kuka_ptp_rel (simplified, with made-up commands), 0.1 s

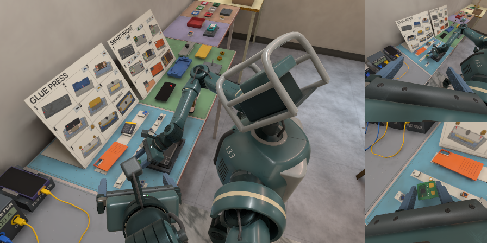R joints 88 37 -111 121 -154 51 76, 478 -38 65, 63 40 -66, 57 -82 5, 49. L joints 57 96 1 108 -36 86 -25, 293 314 492, 47 -72 -50, -87 -48 -12, 110. Torso joints 487. Base. Camera 138 585 932, 18 -72 -67, -96 -27 4

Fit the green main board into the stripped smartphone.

R: PTP_REL {A1 1.32, A2 2.70, A3 -1.59, A4 0.71, A5 1.37, A6 -5.00, A7 -4.45}
R: GRIP(46.2)
L: PTP_REL {A1 -0.08, A2 0.03, A3 0.06, A4 0.00, A5 0.02, A6 -0.03, A7 -0.02}
